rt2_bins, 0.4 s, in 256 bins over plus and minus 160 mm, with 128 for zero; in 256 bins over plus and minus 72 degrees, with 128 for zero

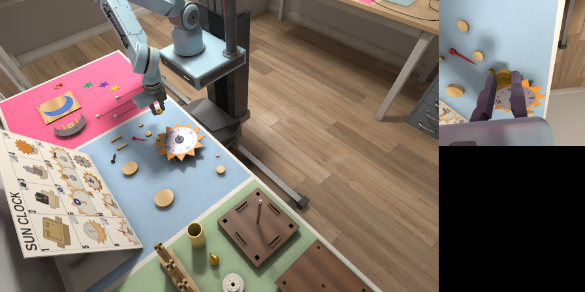R 440 364 893, 0 -1 -100, -100 0 0, 23. Base. Camera 696 1041 1525, -36 -50 -79, -76 65 -6

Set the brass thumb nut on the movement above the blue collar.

0 133 203 131 128 129 155 208 128 128 128
